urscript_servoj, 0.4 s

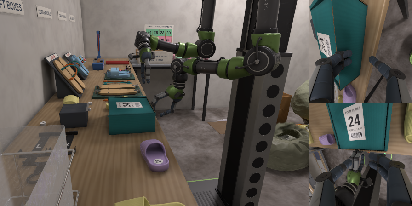R joints 3 -6 109 66 -99 100, 416 -82 194, -1 43 -90, 1 -90 -43, 40, tips 0 -29 146, 12 27 147, -12 28 147. L joints -51 -11 97 -2 -84 52, 370 -14 54, 68 1 -73, -73 -1 -68, 40, tips 0 29 146, 12 -28 146, -12 -28 147. Torso joints 782. Base. Camera 578 941 428, -18 -93 -33, -98 19 2
servoj([0.0577, -0.1123, 1.9065, 1.1600, -1.7284, 1.7444]) # right
rq_move(175) # right
set_thumb([0.000, -0.029, 0.146]) # right
set_index([0.012, 0.027, 0.147]) # right
set_middle([-0.012, 0.028, 0.147]) # right
servoj([-0.8964, -0.1995, 1.6960, -0.0425, -1.4641, 0.9112]) # left
rq_move(174) # left
set_thumb([0.000, 0.029, 0.146]) # left
set_index([0.012, -0.028, 0.146]) # left
set_middle([-0.012, -0.028, 0.147]) # left
set_torso([0.782])
set_base([0.000, 0.000, 0.0000])

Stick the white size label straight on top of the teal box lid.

servoj([0.0579, -0.1115, 1.9053, 1.1601, -1.7285, 1.7442]) # right
servoj([-0.9377, -0.3185, 1.9944, -0.0440, -1.6471, 0.9446]) # left
set_thumb([0.000, 0.029, 0.145]) # left
set_index([0.012, -0.028, 0.147]) # left
